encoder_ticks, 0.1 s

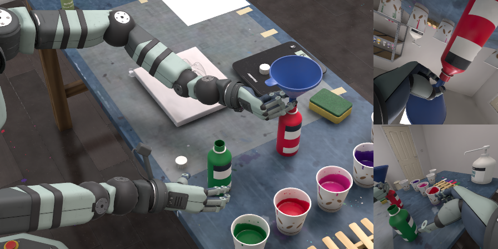R joints 111 27 50 98 1 22 9, 629 19 144, 20 85 -50, 97 -23 0, 78, tips 13 -6 104, 17 85 106, 4 85 106, -10 85 102. L joints 73 45 82 69 -35 8 163, 757 293 166, 89 37 26, -39 92 3, 6, tips 12 -26 104, 13 -51 105, 5 -38 52, -9 -36 47. Torso joints 653. Camera 849 -787 1104, -22 69 -69, 96 27 -3
3315,2356,2616,3159,2055,2300,2152,78,13,-6,104,17,85,106,4,85,106,-10,85,102,2880,2555,2983,2834,1649,2142,3898,6,12,-26,104,13,-51,105,5,-38,52,-9,-36,47,653

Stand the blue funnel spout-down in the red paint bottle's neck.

3315,2356,2617,3160,2055,2300,2152,79,12,-6,104,17,85,106,4,85,106,-10,85,102,2880,2556,2982,2834,1649,2141,3898,0,14,-36,101,15,-40,102,5,-38,53,-9,-36,47,653
